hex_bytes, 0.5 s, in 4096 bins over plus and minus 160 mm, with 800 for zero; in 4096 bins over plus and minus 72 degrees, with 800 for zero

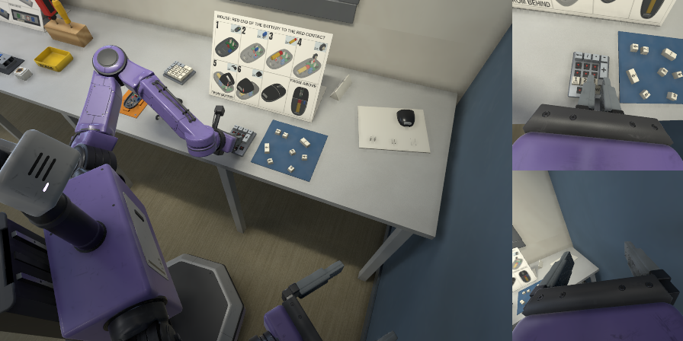R 108 473 72, 87 7 49, 50 -6 -87, 94. L -124 849 644, 34 74 57, 86 -1 -51, 15. Camera 915, -5 85 52, 100 6 0

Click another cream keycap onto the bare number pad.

8008008008008008000007E97FA8138048037F5E65
